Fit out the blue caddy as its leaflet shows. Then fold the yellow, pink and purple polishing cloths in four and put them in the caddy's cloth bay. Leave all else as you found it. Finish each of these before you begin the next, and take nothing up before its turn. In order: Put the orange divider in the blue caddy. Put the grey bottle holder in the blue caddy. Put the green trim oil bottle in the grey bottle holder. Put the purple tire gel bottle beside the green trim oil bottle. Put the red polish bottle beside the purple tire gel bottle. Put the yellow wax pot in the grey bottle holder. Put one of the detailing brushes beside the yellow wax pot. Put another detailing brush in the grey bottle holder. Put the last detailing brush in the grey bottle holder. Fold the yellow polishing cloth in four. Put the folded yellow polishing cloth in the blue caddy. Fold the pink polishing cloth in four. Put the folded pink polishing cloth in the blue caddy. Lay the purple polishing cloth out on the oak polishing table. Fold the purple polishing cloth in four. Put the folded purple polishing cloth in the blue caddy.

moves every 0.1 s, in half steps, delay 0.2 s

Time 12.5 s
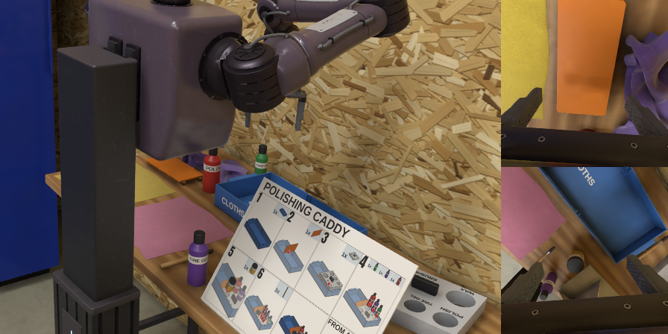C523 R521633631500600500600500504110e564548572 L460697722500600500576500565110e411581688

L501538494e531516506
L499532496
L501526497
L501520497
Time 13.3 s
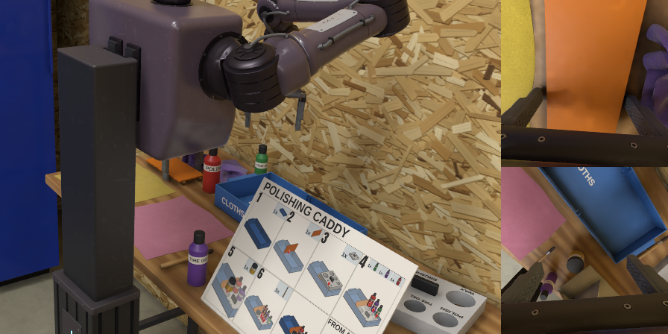C523 R521633631500600500600500504110e564548572 L461710721500600500576500565110e417587689

hold
L499498498501500502460
L499498498501500502460
L499498496500500500460
hold
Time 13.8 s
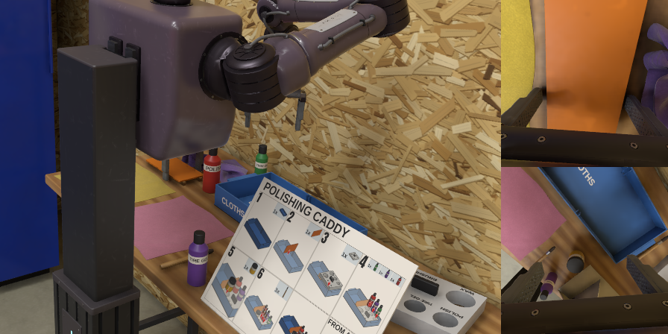C523 R521633631500600500600500504110e564548572 L461710721500600500576500565110e418587689

hold
L499496498500500500460
L499498498500500500490
L501498497500500500490
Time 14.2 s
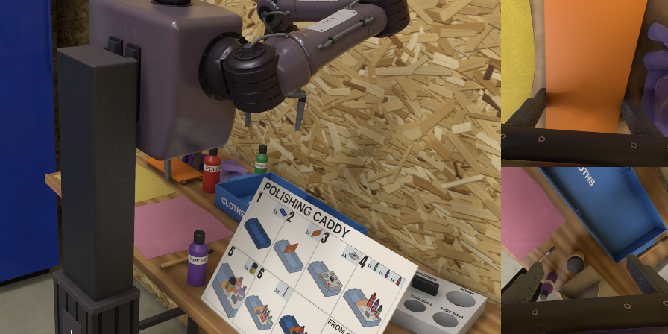C523 R521633631500600500600500504110e564548572 L461710721500600500576500565093e418587689

L501498497500500500490
hold
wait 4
R499500498 L499490496
R498500501500500500496e492490506 L499484496
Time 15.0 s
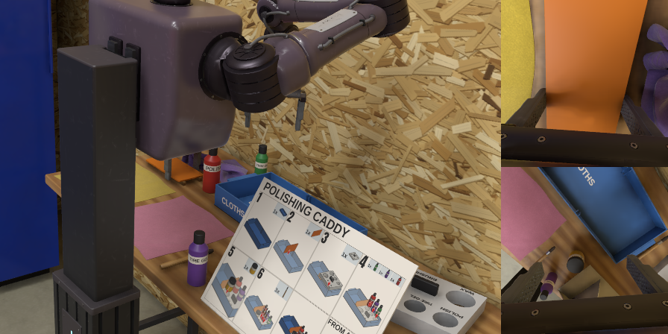C523 R521633631500600500600500504110e564548572 L461710721500600500576500565093e418587689

R497500502e487482506 L499476498
R495498506500500500493e486484507 L498466497
R496498508500502500500e485488510 L495452496
R495498511500502500490e485488510 L491442494501502502500
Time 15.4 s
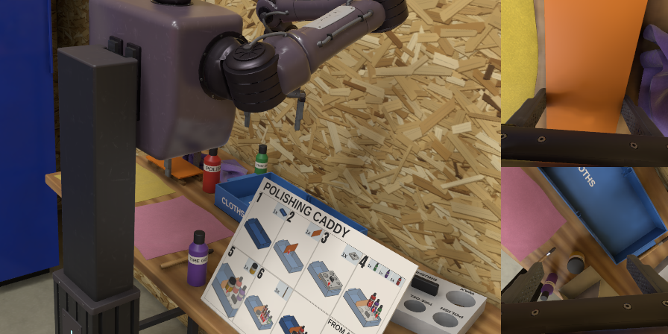C523 R521633632500600499600500504109e561545573 L461705721500600500576500565093e415585689

R495500511e485488513 L490434492
R492500510502500499496e485490513 L486428490
R495500511502502499500e488494511 L482420491
R495500511500502500496 L479418487
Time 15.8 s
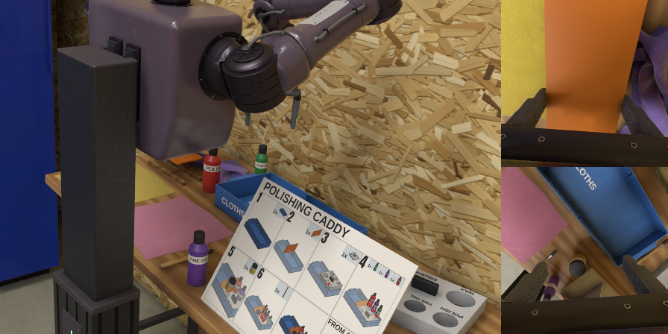C523 R520633635500600500600500503095e558543575 L459691720500600500576500565093e407579687

R495500511 L486424483502500496500
R495500511501500502497 L492434481504502492500
R495500511501502502500 L499444477508506490500
R495500511502502499496 L507456471510508486500
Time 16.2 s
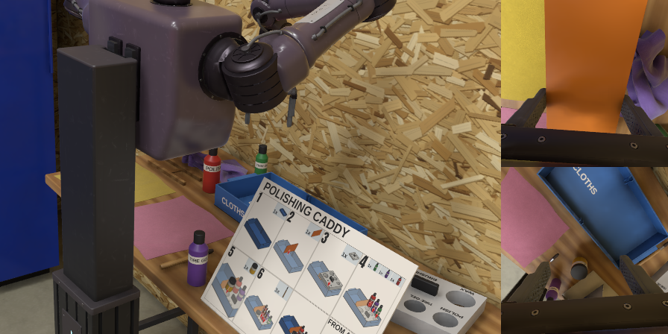C523 R519634638500600499600500503088e556543577 L455675717503600502577496564093e394576682

R495500511 L514468467511510480500
R493500512500500500496 L519476463513512477500
R492500510500502500500 L522478461515512475500
R494500509500502500497 L524480460514512474500
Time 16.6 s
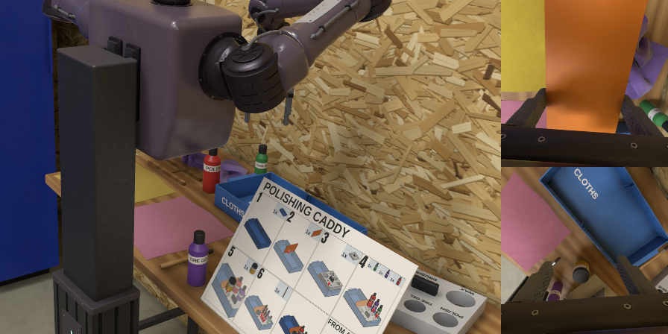C523 R517634642500600500600500502080e554543580 L458667711517598510580480557093e382578674

R495498511 L524480460514512474500
R495500511500502500496 L525478459516512474500e456522445
R495500511 L525478459516512474500
R495500511503500501496 L524478460514514474500
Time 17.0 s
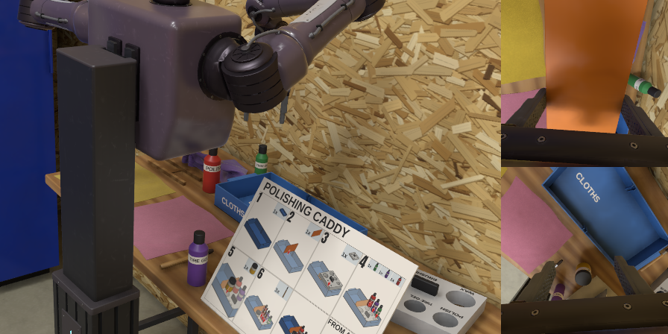C523 R516634645500600499600500500073e552544582 L463663702537591518578458546093e370582662

R496500512503500501500 L522480458514514474500
R495500511500502500496 L524478457515512473500
R495498511 L527482458514512474500e477512448
R493498512500500500497 L533484456511512473500e482516456
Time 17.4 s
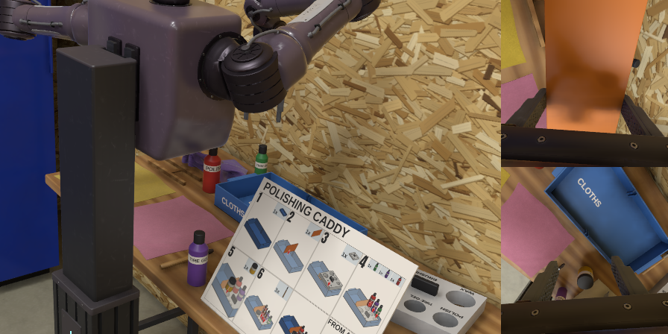C523 R515634648500600500600500499065e550545585 L469659693557579523572439533093e362585648

R495500513 L539488454511512473500e489506473
R495502511500502500496 L542494452510514472500e500486500
R497500509 L548500450507514471500e510472532
R495500511502502499496 L553502450504514471500e521474556
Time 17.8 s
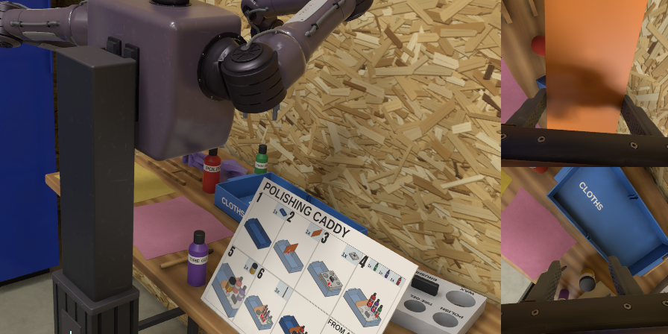C523 R514635651500600500600500499058e548545587 L476656685572566523562425522093e360587642

R495500511 L553502450504514471500e537484572
R495500511500500500497 L553502450504514471500e551486589
R493500512 L553502450505512472500e576490608
R495500511500502500496 L551502451507512471500
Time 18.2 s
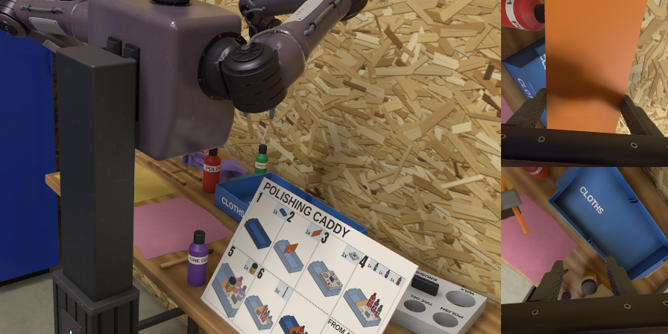C523 R513635654500600500600500498051e545546589 L489658673588545515543411512093e367581658

R495498511 L550500449506514469500
R495498511501502502496 L552500448506514469500e606540578
R495500511 L553498447504514471500e594560550
R494500509 L551498446504512471500e578568529
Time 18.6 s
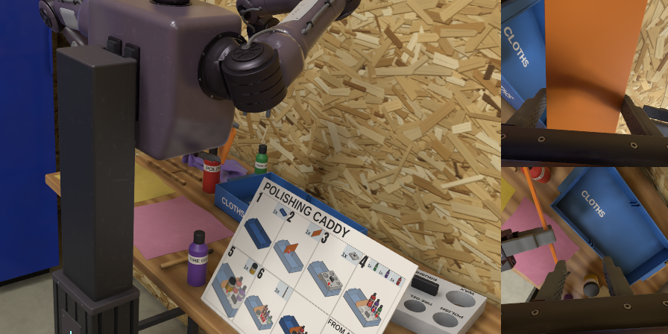C523 R512635658500600500600500497043e542546592 L500659663597524507524403504093e390585679

R493498507 L542498455505510475500e559562513
R495498506502502499497 L533500463503510479500e543552502
R497500502 L524500472502508484500e528540498
R498500501 L517498479502504489500e518528498
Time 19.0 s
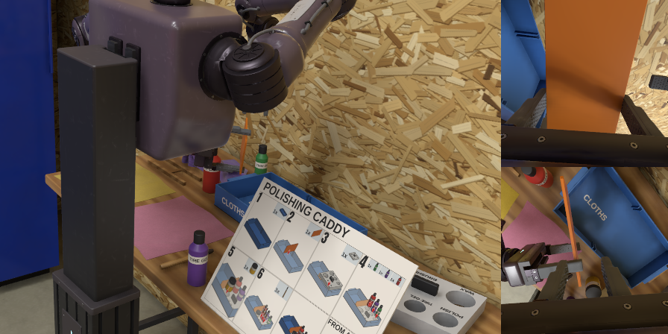C523 R511635661500600500600500496040e539547593 L510659653600505498505400501093e404598683

L511498488e509514499
L503498493
hold
hold
